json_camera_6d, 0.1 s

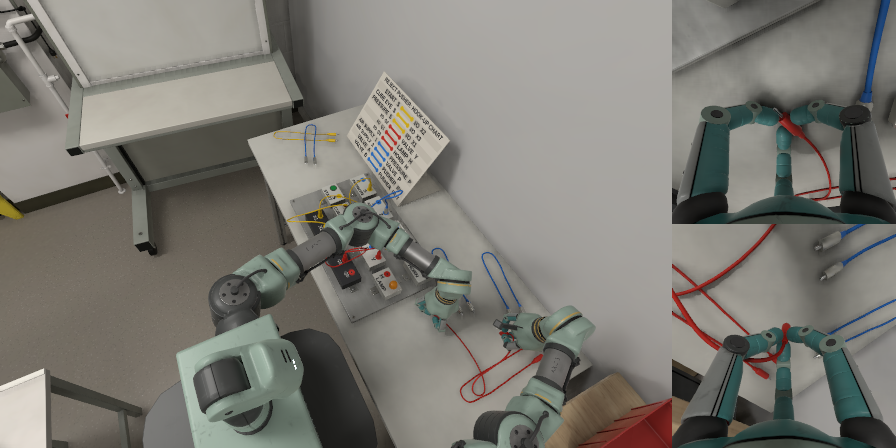R 470 300 989, -10 34 94, 64 -70 32, 6, tips 0 -10 147, 10 6 147, -10 5 146. L 295 277 1097, 0 57 82, 82 -46 33, 15, tips 0 17 132, 13 -8 132, -13 -8 132. Base. Camera 1044, 0 -57 -82
{"right": {"position": [0.470, 0.300, 0.989], "rotation": [-0.763, -0.629, 0.148, 0.639, -0.700, 0.320], "gripper": 0.006, "thumb": [0.000, -0.010, 0.147], "index": [0.010, 0.006, 0.147], "middle": [-0.010, 0.005, 0.146]}, "left": {"position": [0.295, 0.277, 1.097], "rotation": [-0.565, -0.676, 0.473, 0.825, -0.462, 0.325], "gripper": 0.015, "thumb": [0.000, 0.017, 0.132], "index": [0.013, -0.008, 0.132], "middle": [-0.013, -0.008, 0.132]}, "base": [0.000, 0.000, 0.000]}

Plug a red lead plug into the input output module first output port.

{"right": {"position": [0.470, 0.300, 0.989], "rotation": [-0.763, -0.629, 0.148, 0.639, -0.700, 0.320], "gripper": 0.003, "thumb": [0.000, -0.009, 0.146], "index": [0.009, 0.005, 0.147], "middle": [-0.009, 0.005, 0.146]}, "left": {"position": [0.295, 0.278, 1.098], "rotation": [-0.565, -0.677, 0.472, 0.825, -0.462, 0.327], "gripper": 0.000, "thumb": [0.000, 0.009, 0.128], "index": [0.005, -0.003, 0.126], "middle": [-0.004, -0.003, 0.126]}, "base": [0.000, 0.000, 0.000]}
